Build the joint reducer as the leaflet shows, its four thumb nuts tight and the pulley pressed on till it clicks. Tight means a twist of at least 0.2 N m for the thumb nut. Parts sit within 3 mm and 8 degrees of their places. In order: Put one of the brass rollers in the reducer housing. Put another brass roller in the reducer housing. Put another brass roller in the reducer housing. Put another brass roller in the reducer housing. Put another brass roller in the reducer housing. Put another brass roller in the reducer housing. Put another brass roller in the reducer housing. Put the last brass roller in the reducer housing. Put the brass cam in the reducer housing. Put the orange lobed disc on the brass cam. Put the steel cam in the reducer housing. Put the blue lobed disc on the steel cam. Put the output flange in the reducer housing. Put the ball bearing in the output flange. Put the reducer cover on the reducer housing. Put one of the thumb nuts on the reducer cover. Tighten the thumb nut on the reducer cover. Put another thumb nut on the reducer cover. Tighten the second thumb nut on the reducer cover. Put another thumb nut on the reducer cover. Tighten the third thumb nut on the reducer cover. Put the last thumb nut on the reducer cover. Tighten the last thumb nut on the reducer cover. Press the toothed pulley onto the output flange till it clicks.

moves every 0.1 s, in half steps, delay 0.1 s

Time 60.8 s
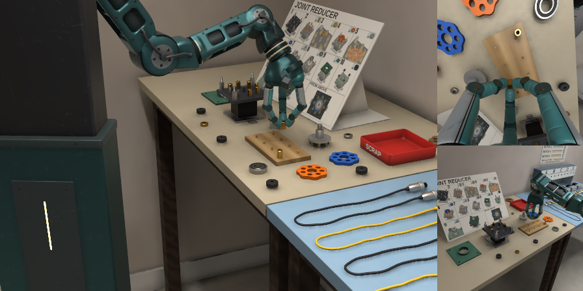C522 R535636632500600500413500548009t500487652i511506652m489506652e463588607

R453466582502464501500
R451466581502464501500
R451466584500464500500
R453466582500464500500
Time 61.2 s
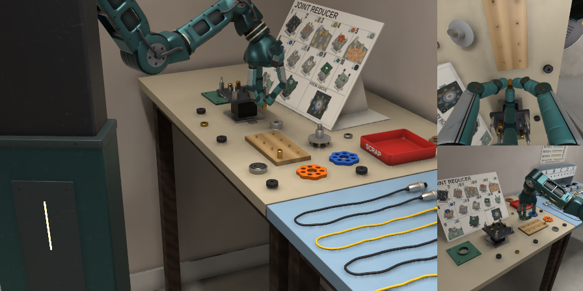C522 R525629648500600500404500526009t500487652i511506652m489506652e458588613

R453466582502464501500i496497498m503498498
R451466584502464501500
R453468582500464500500
R455472579500464500500
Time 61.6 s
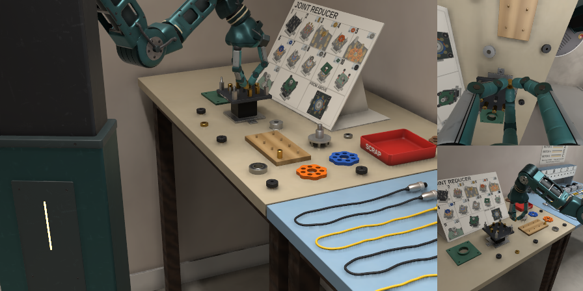C522 R514622666501600500400501499009t500487652i511506652m489506652e455586620

R461490568500468503500
R470510553502474501500
R484528528502482501500
R495534506502490501500
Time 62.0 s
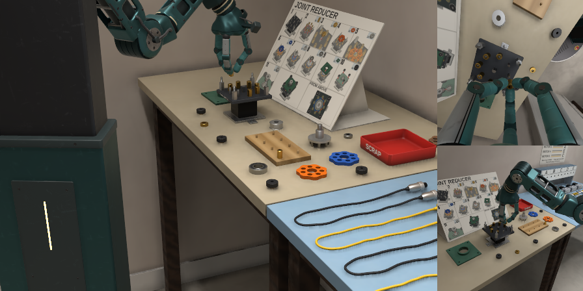C522 R505619684500600500404500471009t500487652i511506652m489506652e453583627

R501522498
hold
hold
R498510499
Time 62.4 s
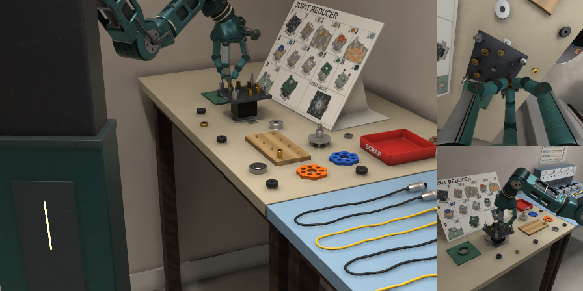C522 R504623685500600500406500467009t500487652i511506652m489506652e452584626

R498520499498500499500
R500518500
R502510501
R500510500
